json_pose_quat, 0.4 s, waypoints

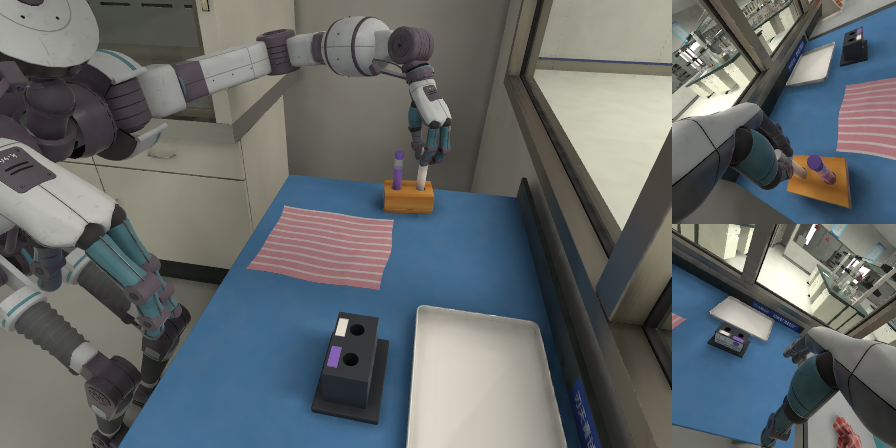R 582 -313 1107, 0 0 -100, 100 0 0, 119, tips 21 -14 152, 34 130 154, 9 130 155. L 786 420 961, -1 1 -100, -77 64 1, 10, tips 22 -43 153, 34 -71 154, 9 -75 155. Base. Camera 913 -522 1411, -29 77 -57, 94 35 0
{"right": {"position": [0.582, -0.313, 1.107], "rotation": [0.000, -0.707, -0.707, 0.000], "gripper": 0.119, "thumb": [0.021, -0.014, 0.152], "index": [0.034, 0.130, 0.154], "middle": [0.009, 0.130, 0.155]}, "left": {"position": [0.786, 0.420, 0.961], "rotation": [0.003, 0.423, -0.906, -0.005], "gripper": 0.010, "thumb": [0.022, -0.043, 0.153], "index": [0.034, -0.071, 0.154], "middle": [0.009, -0.075, 0.155]}, "base": [0.000, 0.000, 0.000]}

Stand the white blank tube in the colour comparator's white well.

{"right": {"middle": [0.008, 0.130, 0.155]}, "left": {"position": [0.786, 0.416, 1.019], "gripper": 0.000, "thumb": [0.022, -0.056, 0.149], "index": [0.032, -0.064, 0.152], "middle": [0.009, -0.066, 0.151]}}
